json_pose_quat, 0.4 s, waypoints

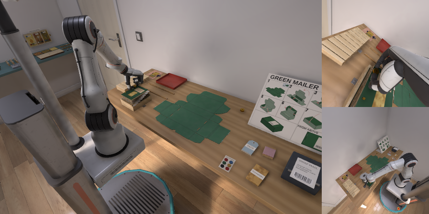R 499 314 87, 0 -1 -100, 100 5 0, 12, tips 25 43 154, 25 89 155, 9 63 92, -14 60 82, -31 58 74. Base. Camera -175 -634 749, 55 58 -60, 67 -74 -10
{"arm": {"position": [0.499, 0.314, 0.087], "rotation": [0.005, 0.691, 0.723, -0.004], "gripper": 0.012, "thumb": [0.025, 0.043, 0.154], "index": [0.025, 0.089, 0.155], "middle": [0.009, 0.063, 0.092], "ring": [-0.014, 0.060, 0.082], "little": [-0.031, 0.058, 0.074]}, "base": [0.000, 0.000, 0.000]}

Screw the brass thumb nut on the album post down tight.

{"arm": {"position": [0.500, 0.314, 0.087], "rotation": [0.001, 0.565, 0.825, 0.003], "gripper": 0.000, "thumb": [0.024, 0.048, 0.152], "index": [0.025, 0.085, 0.154], "middle": [0.009, 0.062, 0.100], "ring": [-0.014, 0.057, 0.089], "little": [-0.030, 0.056, 0.080]}}
